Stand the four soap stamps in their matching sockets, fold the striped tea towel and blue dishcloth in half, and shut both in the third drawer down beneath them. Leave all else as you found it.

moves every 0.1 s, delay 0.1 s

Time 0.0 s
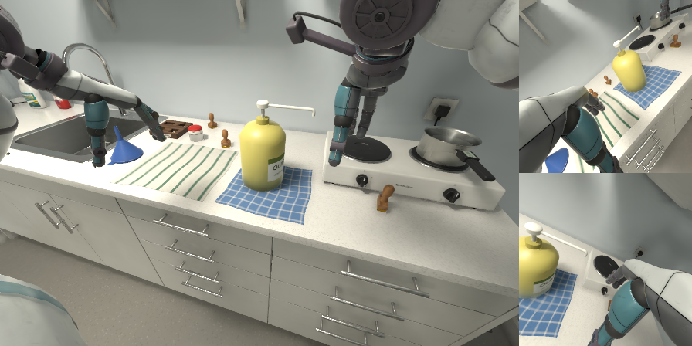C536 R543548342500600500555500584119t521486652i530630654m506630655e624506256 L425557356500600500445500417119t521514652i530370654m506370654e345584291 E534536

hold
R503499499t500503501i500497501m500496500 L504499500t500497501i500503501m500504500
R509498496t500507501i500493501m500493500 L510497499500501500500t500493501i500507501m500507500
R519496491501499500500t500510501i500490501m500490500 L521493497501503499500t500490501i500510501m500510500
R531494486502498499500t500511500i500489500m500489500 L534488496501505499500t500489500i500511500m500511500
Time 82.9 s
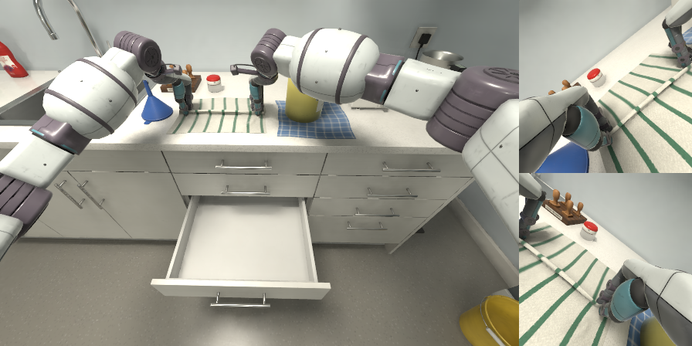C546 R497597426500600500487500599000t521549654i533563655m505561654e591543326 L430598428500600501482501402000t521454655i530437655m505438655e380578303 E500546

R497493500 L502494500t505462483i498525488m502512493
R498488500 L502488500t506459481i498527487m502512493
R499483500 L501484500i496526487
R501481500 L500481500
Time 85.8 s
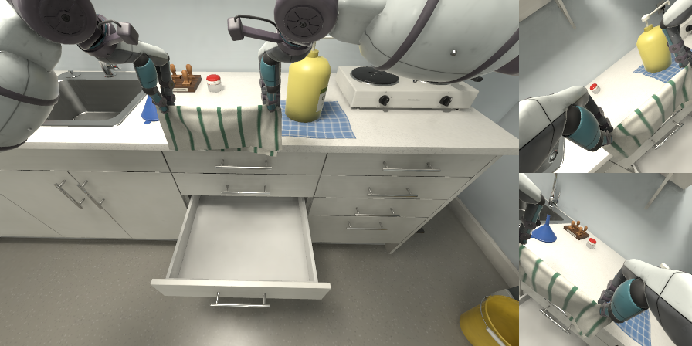C546 R507562366499600508487492599000t520550654i531563655m505560653e622523309 L441563368502600508481508402000t521454654i531438655m511439655e357571284 E500546

R507545474501500500500e513522493 L506545475501500500500e485515469
R505553485501500500500e508527496 L506552486501501499500e489519471
R504554494501500500500e505529497 L504553494501501499500
R503555499501500500500e502529498 L503554499501500499500
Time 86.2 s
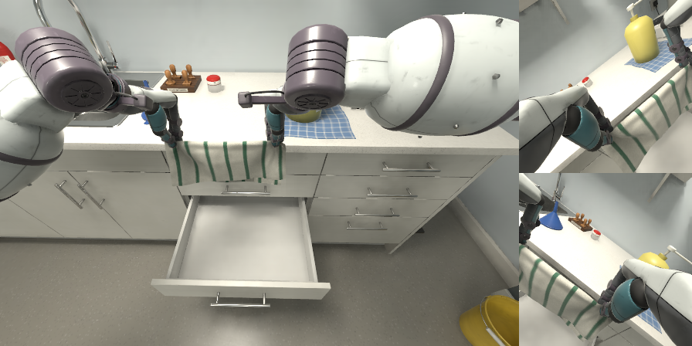C546 R509582357499599510488489599000t520550654i531563655m505560653e628532305 L443583359502599510481511402000t521454654i531438655m511439655e350578270 E500546

R503554500501500500500e501528498 L503554501502500499500
R503553501502500500500e502529497 L503553501502500499500
R503554501502500500500e503532496 L503554500502500499500
R503554501502500500500e501531496 L503553501503500499500
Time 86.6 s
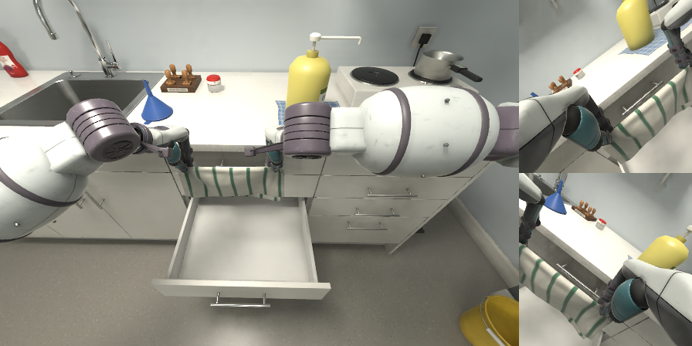C546 R511605357499599512488488598000t520550654i531563655m505560653e629545304 L445607359503599512481513403000t521454654i531438655m511439655e349586261 E500546

R503554501502500501500e500530495 L503554502
R503553501503500501500e500529494 L503553502502500500500
R503554501e499530494 L503553502503500500500
R503554501502500500500e499530494 L503554502503500499500
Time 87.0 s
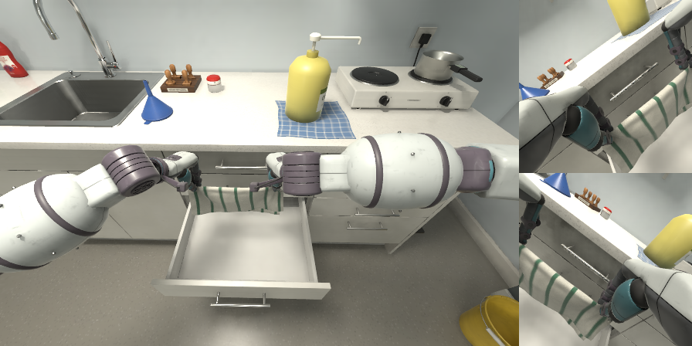C546 R512629358498599515488485598000t520550654i531563655m505560653e630558302 L446630360503599515481515403000t521454654i531438655m511439655e350595254 E500546

R503554501503500500500e497530494 L502554501502500499500
R502554501e496529494 L503553501502500499500
R502553501502500501500e495528494 L503552502503500500500
R503551499502500501500e495527493 L502551499
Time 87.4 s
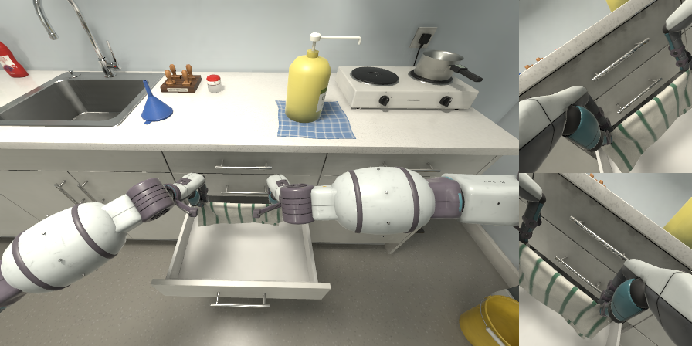C546 R513652358498598518488482598000t520550654i531563655m505560653e628571300 L447653361504598518481518404000t521454654i531438655m511439655e354604248 E500546

R503548495e495526493 L502548495
R502539490500500500500e496522493 L501540490
R501532485499500500500e497517494 L501532485499500500500
R500526480498500500500e498514494 L500526481498499500500
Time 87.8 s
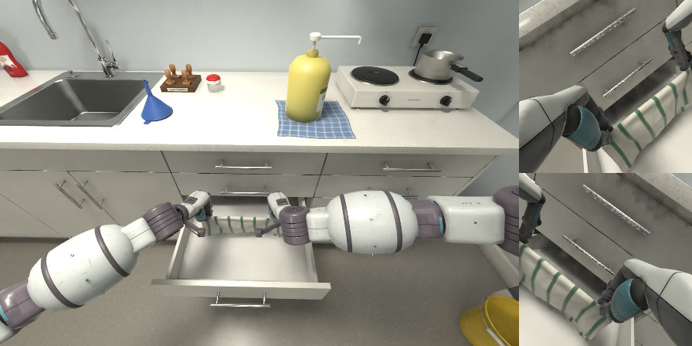C546 R514671355498598518488482598000t520550654i531563655m505560653e626581297 L448672358503598519481519404000t521454654i531438655m511439655e358612243 E500546

R499525477497500500500e498514494 L500525478497499500500
R499524476497500500500e498514494 L500524476497500501500
R499524477497500500500e498513494 L499524476496500501500
R500524476496500499500e497513494 L499524477496500501500
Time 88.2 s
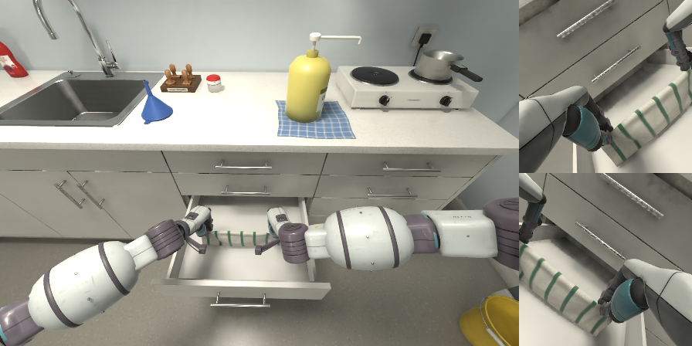C546 R513682345498599514488486598000t520550654i531563655m505560653e625587295 L448683348503599514481515403000t521454654i531438655m511439655e358614237 E500546

R500524477496500499500e497513494 L499524477496500501500
R500524477497500500500e497513494 L500524477497500501500
R499524476497500500500e497513494 L500524476497500501500
R499524476496500499500e496513494 L500523477496500500500
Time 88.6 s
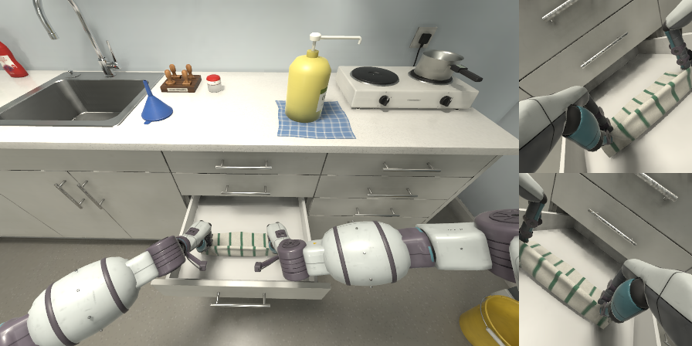C546 R513692335499600509488491599000t520550654i531563655m505560653e624593292 L447693337502600509481509402000t521454654i531438655m511439655e358615232 E500546

R500523478496500499500e496513494 L500523478496500500500
R500518482497500500500e497510495 L499519482497500501500
R499513487e498507496 L500513487498500501500
R499506493499500500500 L500506494
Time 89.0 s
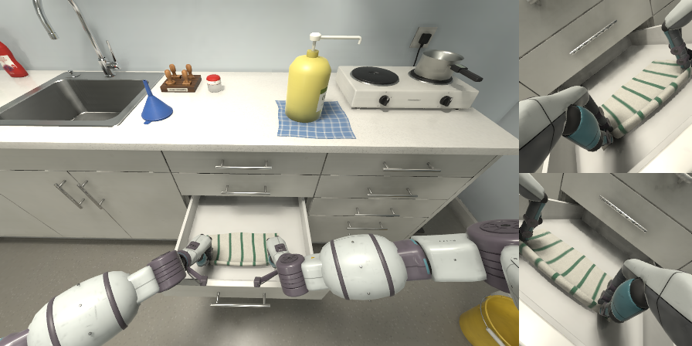C546 R513701326499600504488496599000t520550654i531563655m505560653e622598290 L447702329501600504481504402000t521454654i531438655m511439655e358617227 E500546

R500502498
hold
hold
hold
hold
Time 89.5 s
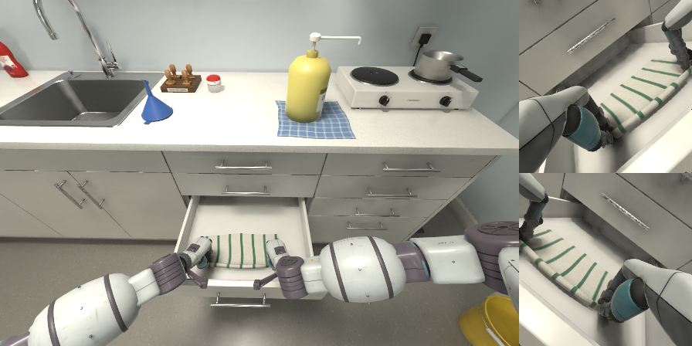C546 R513702325499600503488497599000t520550654i531563655m505560653e622599289 L447704328501600504481504402000t521454654i531438655m511439655e358617226 E500546

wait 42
R500499498t506536483i497474488m502491495 L500498498t505462482i497524488m496512493
R500497496t504518492i499492496m501504499 L500497496t503479491i498509496m496500497
R500496494t502490499i499515500m501519501 L499496494t501508498i499484500m498480500
R500496494t501474500i499529500m500526502 L499496494t501524500i499474501m500469501
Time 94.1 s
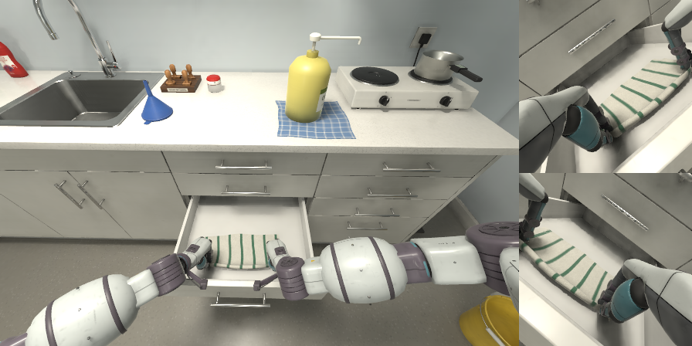C546 R513701324499600503488497599000t520550653i531564655m505563653e622599289 L447703326501600504481504402000t521453653i530436655m506438654e358617226 E500546

R500496494t502469501i499530499m501530501 L500495494t501528501i499473500m500471501
R500494495t500478500i499520499m501518500 L500494495t500521501i500479499
R500490498t500492500i500506500m501508500 L500490499t500507500i500491499
R500484502t500499500m500501500e503492504 L500483503i500497500m500499500
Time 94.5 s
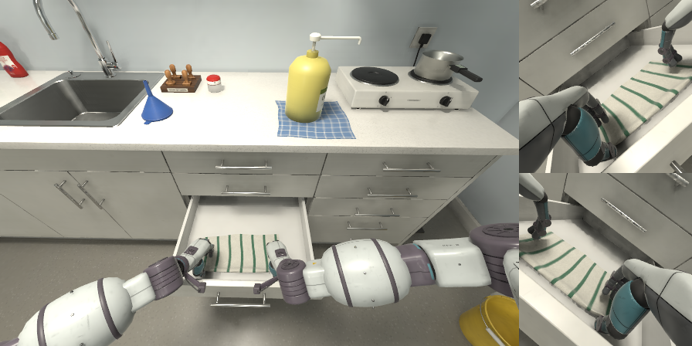C546 R513699322499600503488497599051t521522653i530594654m506593654e623599288 L447700324501600504481504402050t522478653i530408655m506407654e356616224 E500546

R500474508t500501500i500499500e505485508 L501470509t500499500
R501464513e507479508 L502460513i500501500
R506458517501500500500e511474506 L507453517
R509455519e515471505 L512451520501500500500
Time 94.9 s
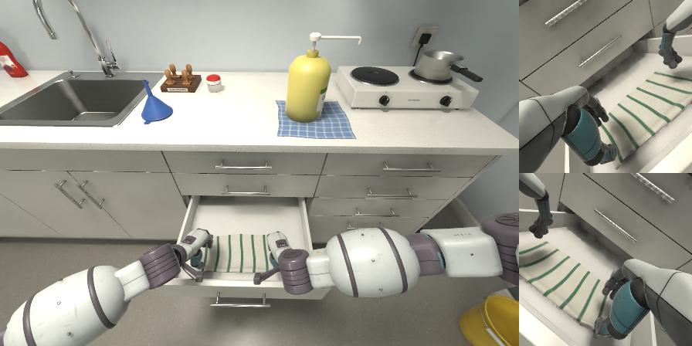C546 R514686326499600504488496599050t522522653i530593654m506593654e626593290 L448686328501600504481504402050t522478653i529407655m506407654e354612228 E500546

R512454520501499500500e517470503 L515452521502500500500
R514453522501499500500e518469500 L517452521
R516453523501499500500e519467498 L518452521502501499500
R516454522502499500500e518467497 L518452521
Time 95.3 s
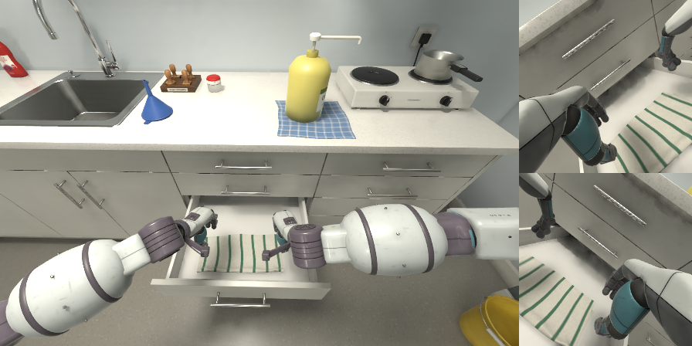C546 R519666335499600506486494599050t522522653i530593654m506593654e633580291 L455665338501600507481507402050t522477653i530407655m506407654e355611238 E500546

R516454521e517468496 L518452521502500500500
R516453522501499500500e517469494 L518451520
R515453520501499501500e516470492 L518451518501500500500
R515452518e514470492 L517450517501500500500
